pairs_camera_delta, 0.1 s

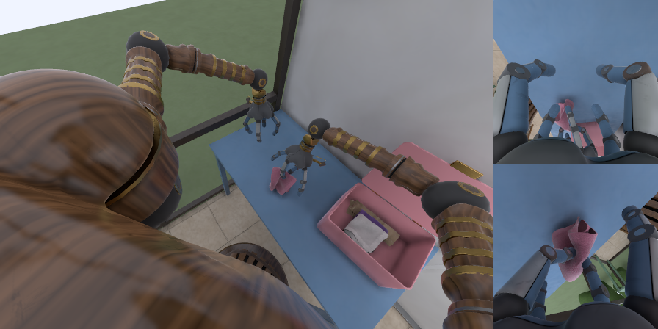R 193 51 880, -32 68 66, -83 14 -55, 5, tips 0 -11 178, 116 0 177, 7 14 179, -115 0 177. L 83 -179 965, 12 66 74, 23 -75 62, 109, tips 0 64 179, 64 0 179, 0 -64 179, -64 0 179. Base. Head 35 58. Camera 1686, 0 -53 -85

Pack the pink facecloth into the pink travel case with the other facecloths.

R: position x=+11 y=-4 z=+10 rotation rx=+0.0 ry=-0.3 rz=+0.2 grip=-5 thumb thumb_x=+0 thumb_y=+11 thumb_z=-7 index index_x=+0 index_y=+0 index_z=+0 middle middle_x=-8 middle_y=-22 middle_z=-13 ring ring_x=+0 ring_y=+0 ring_z=+0 | L: position x=+0 y=+0 z=+0 grip=+1 thumb thumb_x=+0 thumb_y=+0 thumb_z=+0 index index_x=+0 index_y=+0 index_z=+0 middle middle_x=+0 middle_y=+0 middle_z=+0 ring ring_x=+0 ring_y=+0 ring_z=+0 | base forward=+0 left=+0 turn_left=+0.0 | head pan=-0.1 tilt=+0.0
